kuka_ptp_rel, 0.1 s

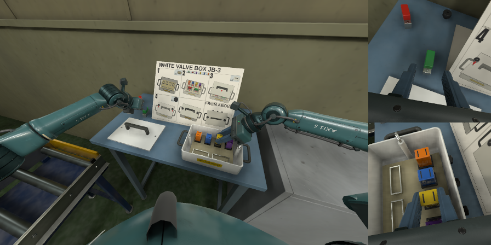R joints 69 72 -79 118 -83 48 -27, 436 -199 55, 27 58 -77, 91 -42 0, 27. L joints 72 36 -72 85 -129 59 35, 662 153 82, 67 -19 -72, -28 -96 -1, 45. Torso joints 406. Base. Head -7 41. Camera 113 -10 442, 75 -9 -66, -12 -99 0

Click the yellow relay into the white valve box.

R: PTP_REL {A1 -0.51, A2 -0.18, A3 -0.25, A4 -0.22, A5 -0.36, A6 -0.53, A7 -0.18}
R: GRIP(16.9)
L: PTP_REL {A1 0.00, A2 -0.07, A3 -0.01, A4 -0.16, A5 0.05, A6 -0.05, A7 -0.09}
